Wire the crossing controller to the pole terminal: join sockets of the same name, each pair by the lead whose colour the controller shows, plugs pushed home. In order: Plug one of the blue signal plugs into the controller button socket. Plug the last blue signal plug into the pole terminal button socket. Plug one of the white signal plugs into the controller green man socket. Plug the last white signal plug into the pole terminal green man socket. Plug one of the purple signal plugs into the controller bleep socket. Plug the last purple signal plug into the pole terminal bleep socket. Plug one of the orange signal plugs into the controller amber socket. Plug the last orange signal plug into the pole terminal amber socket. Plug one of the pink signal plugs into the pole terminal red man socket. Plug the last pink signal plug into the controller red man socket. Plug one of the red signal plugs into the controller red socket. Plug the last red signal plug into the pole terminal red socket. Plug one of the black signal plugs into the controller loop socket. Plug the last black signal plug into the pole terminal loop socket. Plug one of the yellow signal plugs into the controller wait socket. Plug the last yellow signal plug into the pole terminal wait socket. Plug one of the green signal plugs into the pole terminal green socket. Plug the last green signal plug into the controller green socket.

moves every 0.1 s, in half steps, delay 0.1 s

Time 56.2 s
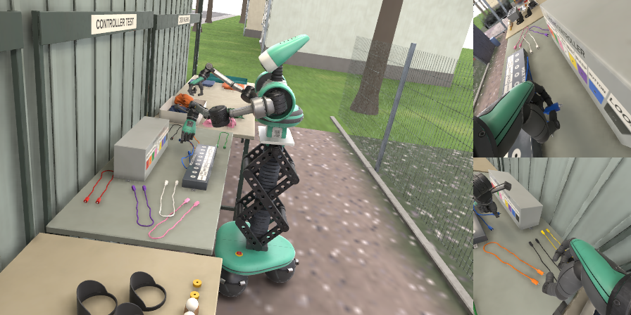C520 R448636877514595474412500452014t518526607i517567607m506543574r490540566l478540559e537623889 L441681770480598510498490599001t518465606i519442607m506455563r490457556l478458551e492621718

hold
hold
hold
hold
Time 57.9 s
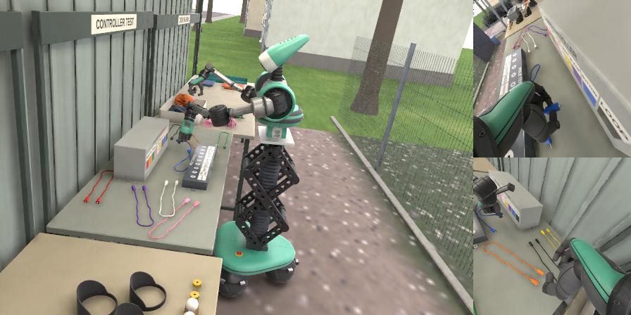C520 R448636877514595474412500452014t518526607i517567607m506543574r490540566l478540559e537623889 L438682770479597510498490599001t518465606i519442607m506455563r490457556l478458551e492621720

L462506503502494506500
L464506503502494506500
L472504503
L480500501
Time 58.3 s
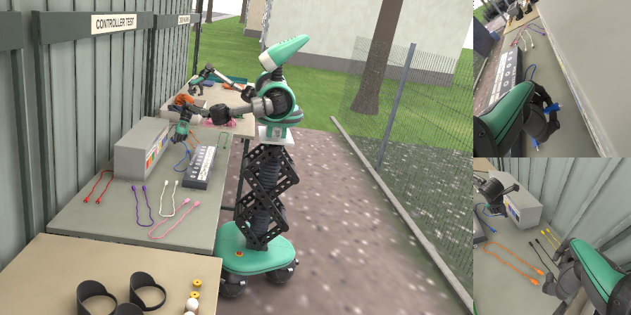C520 R448636877514595474412500452014t518526607i517567607m506543574r490540566l478540559e537623889 L430683770475596510494488599001t518465606i519442607m506455563r490457556l478458551e492620725

L484498500500498502500
hold
L498500500
hold
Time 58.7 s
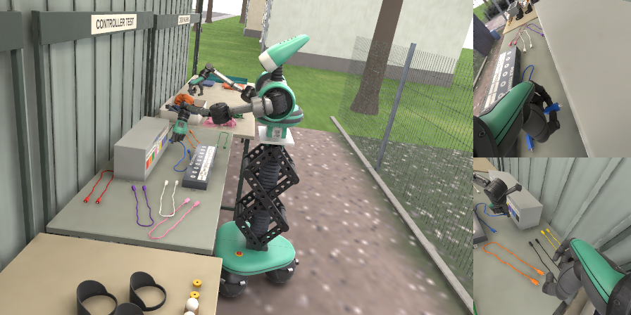C520 R448636877514595474412500452014t518526607i517567607m506543574r490540566l478540559e537623889 L428683770474596510493488599001t518465606i519442607m506455563r490457556l478458551e492619727

L500500500
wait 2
L496498500502502500500
L492498502
L486498502
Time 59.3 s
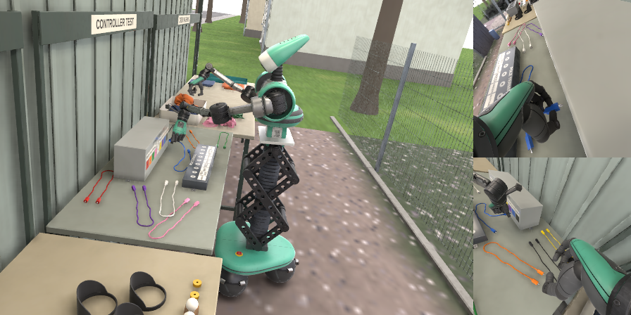C520 R448636877514595474412500452014t518526607i517567607m506543574r490540566l478540559e537623889 L427683770474596511494487599001t518465606i519442607m506455563r490457556l478458551e492619727

L484498502
L486498500
L488500500
L490500502
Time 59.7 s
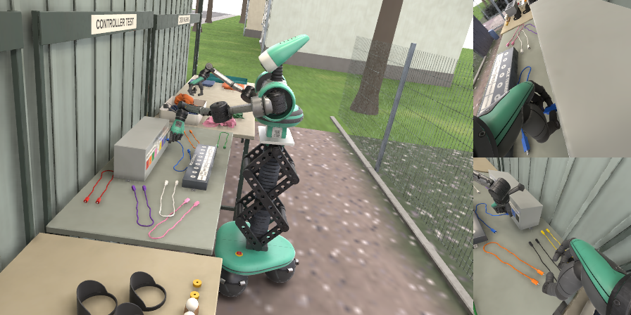C520 R448636877514595474412500452014t518526607i517567607m506543574r490540566l478540559e537623889 L424683771474596511494487599001t518465606i519442607m506455563r490457556l478458551e492619730

L490498502
L488498502500500500500
L484498504
L478498507
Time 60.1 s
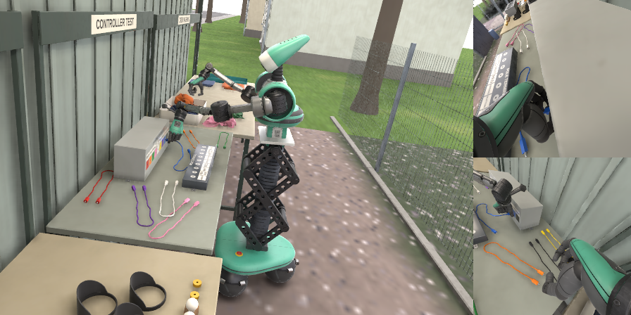C520 R449635876514596474412500452014t518526607i517567607m506543574r490540566l478540559e537623889 L423683771474596511493487599001t518465605i518442607m506455563r490457556l478458551e493618733

L476498509
L476496509
L476496507t504479486
hold
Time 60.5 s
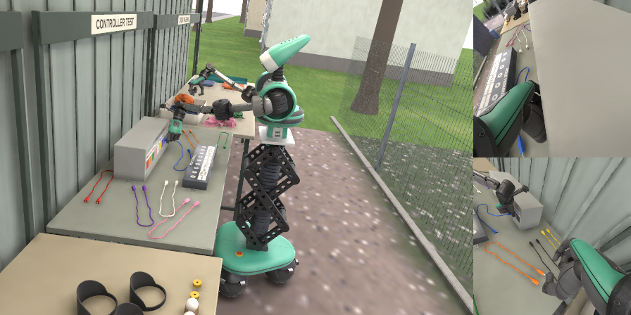C520 R449635876513596474412499452014t518526607i517567607m506543574r490540566l478540559e537623889 L421683771474596511493487599000t515463603i518440608m506455563r490457556l478458551e494617738

Lt506481488i506525483
hold
hold
L496498504t505485493i505520488
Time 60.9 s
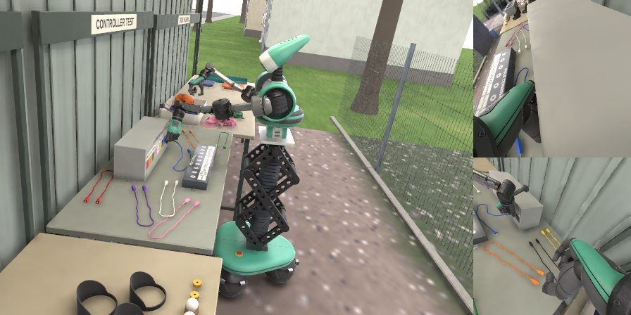C520 R449635876514596474412499452014t518526607i517567607m506543574r490540566l478540559e537623889 L420683771474596511493487599000t514462603i518440608m506455563r490457556l478458551e494617739

L504500500t501495498i501508497
L504500500t499500500i500501500
L504500500500502498500t499501499i500499500
Lt500501499i500499499
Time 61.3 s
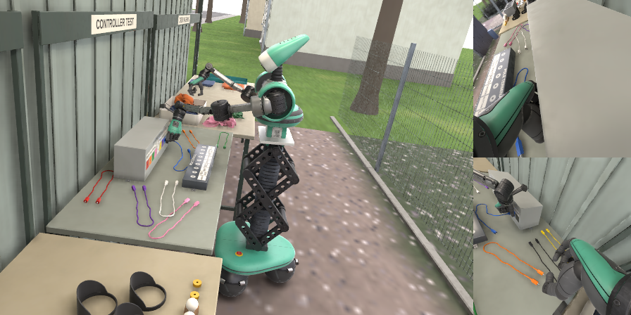C520 R448636877514595474412500452014t518526607i517567607m506543574r490540566l478540559e537623889 L420683771474596511494487599002t514464604i518438609m506455563r490457556l478458551e493617735

Lt500502500i500499499
Lt500506501i499495499m500500502r500501501l500501501
Lt502508503m500501506r500501502l500501504
Li500497499r500502506l500501503
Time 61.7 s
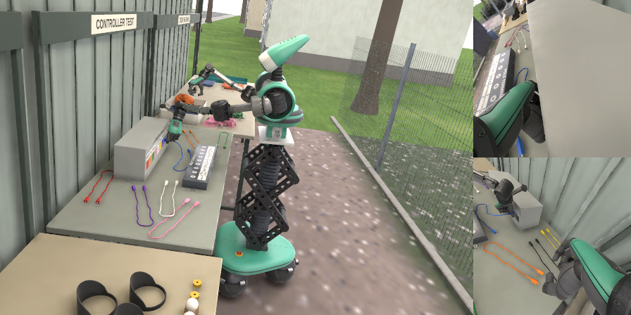C520 R448636877514595474412500452014t518526607i517567607m506543574r490540566l478540559e537623889 L421683771474596511494487599010t514470605i517434608m506456565r490458557l478459553e493618735

Lt502502502m500500506r500501504l501501505
L500496500t502498501i500503500m500500506r500502508l501501506
L502484500t501495500i500505500m500500505
L506468500t501495500e489484478
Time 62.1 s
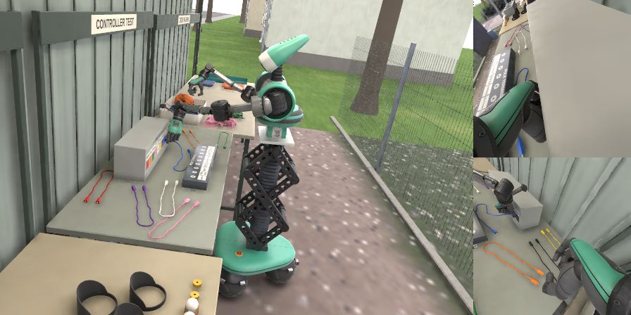C520 R448636877514595474412500452014t518526607i517567607m506543574r490540566l478540559e537623889 L421683771474596511494487599010t517471607i517435608m506456572r490460564l478461559e493618735

L520444499500506500500i500500499r500500501
L534428499500514500500i500500499
L536436499500532502500
L532454499498548504500t500499500
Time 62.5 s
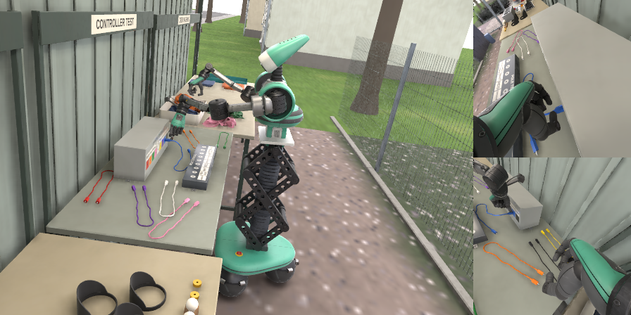C520 R448636877514595474412500452014t518526607i517567607m506543574r490540566l478540559e537623889 L426671771475596513501487599005t517467607i518436607m506456574r490460566l479461560e490614726

L528468501498556502500t500498500e496484426
L528472503498558502500t500498500e498480432
L526476505498558502500t500498499e502482436
L526480505498556504500e504484440
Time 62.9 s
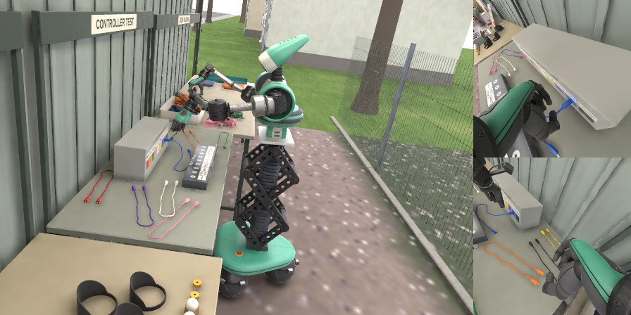C520 R448636877514595474412500452014t518526607i517567607m506543574r490540566l478540559e537623889 L432664772480596522545489589003t517465607i518436607m506456574r490460566l479461560e489610707

L526482505498556504500t500499500e506484444
L526484507500558502500t500499500e508484446
L524486509500558502500
L524488509498556502500t500499500
